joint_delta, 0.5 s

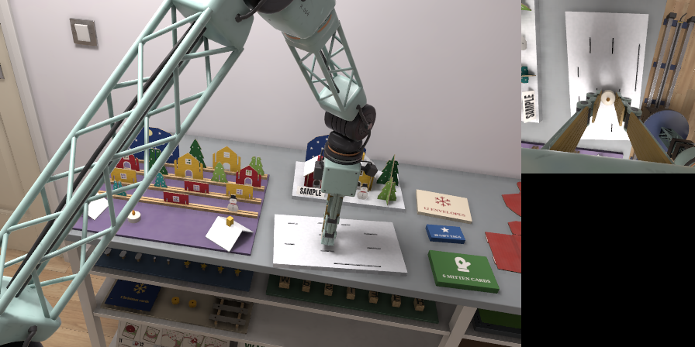R joints 35 42 101 0 38 53, 669 -456 56, 0 0 -100, -100 -3 0, 34. Torso joints 56. Camera -255 -398 857, 81 12 -57, 18 -98 5

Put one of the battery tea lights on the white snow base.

R500510504500486500490
